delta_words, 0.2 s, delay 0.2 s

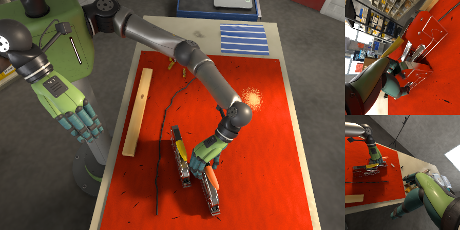R -220 525 352, 0 100 0, 78 0 -62, 96, tips 15 -12 123, 21 106 124, 4 106 125, -13 107 122, -28 104 102. L 110 811 345, 10 92 -39, 97 0 25, 43, tips 15 -18 124, 21 -75 125, 4 -75 126, -12 -76 122, -28 -78 109. Camera 893, 0 82 57, 100 0 0

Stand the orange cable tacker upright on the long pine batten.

L down 2 close 15t500493500i500509500m500508499r500509500l500509500
